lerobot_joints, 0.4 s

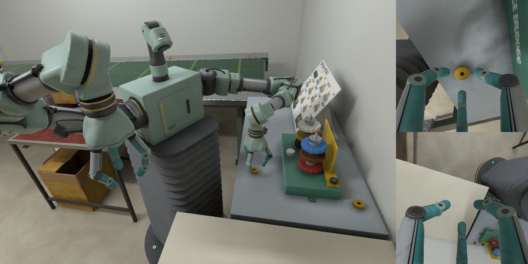R joints 154 55 -123 98 -106 137 57, 379 -358 404, 0 0 -100, -34 94 0, 52, tips 0 -34 146, 30 17 146, -29 17 146. L joints 78 46 -87 137 -137 112 95, 339 182 50, 0 0 -100, 75 66 0, 54, tips 0 35 146, 31 -17 146, -30 -17 146. Torso joints 357. Base. Camera 790 -479 736, -65 53 -54, 68 73 -10
{"right_j1.pos": 153.6, "right_j2.pos": 54.8, "right_j3.pos": -122.5, "right_j4.pos": 98.1, "right_j5.pos": -105.8, "right_j6.pos": 137.4, "right_j7.pos": 56.6, "right_grip.pos": 36, "right_thumb_x.pos": 0.0, "right_thumb_y.pos": -33.8, "right_thumb_z.pos": 146.4, "right_index_x.pos": 29.6, "right_index_y.pos": 16.8, "right_index_z.pos": 146.3, "right_middle_x.pos": -29.0, "right_middle_y.pos": 16.6, "right_middle_z.pos": 146.3, "left_j1.pos": 77.8, "left_j2.pos": 46.4, "left_j3.pos": -87.4, "left_j4.pos": 137.1, "left_j5.pos": -137.0, "left_j6.pos": 112.3, "left_j7.pos": 94.7, "left_grip.pos": 38, "left_thumb_x.pos": 0.0, "left_thumb_y.pos": 34.7, "left_thumb_z.pos": 146.2, "left_index_x.pos": 30.7, "left_index_y.pos": -17.2, "left_index_z.pos": 146.3, "left_middle_x.pos": -30.4, "left_middle_y.pos": -17.3, "left_middle_z.pos": 146.4, "t1.pos": 356.7, "forward.pos": 0.0, "left.pos": 0.0, "turn_left.pos": 0.0}

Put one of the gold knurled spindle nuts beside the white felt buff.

{"right_j1.pos": 153.6, "right_j2.pos": 54.7, "right_j3.pos": -122.5, "right_j4.pos": 98.1, "right_j5.pos": -105.8, "right_j6.pos": 137.4, "right_j7.pos": 56.6, "right_grip.pos": 36, "right_thumb_x.pos": 0.0, "right_thumb_y.pos": -33.2, "right_thumb_z.pos": 146.7, "right_index_x.pos": 29.3, "right_index_y.pos": 16.4, "right_index_z.pos": 146.3, "right_middle_x.pos": -29.3, "right_middle_y.pos": 16.6, "right_middle_z.pos": 146.3, "left_j1.pos": 75.5, "left_j2.pos": 46.3, "left_j3.pos": -88.8, "left_j4.pos": 136.2, "left_j5.pos": -139.6, "left_j6.pos": 110.8, "left_j7.pos": 95.0, "left_grip.pos": 38, "left_thumb_x.pos": 0.0, "left_thumb_y.pos": 34.7, "left_thumb_z.pos": 146.3, "left_index_x.pos": 30.7, "left_index_y.pos": -17.1, "left_index_z.pos": 146.2, "left_middle_x.pos": -30.8, "left_middle_y.pos": -17.2, "left_middle_z.pos": 146.5, "t1.pos": 356.6, "forward.pos": 0.0, "left.pos": 0.0, "turn_left.pos": 0.0}
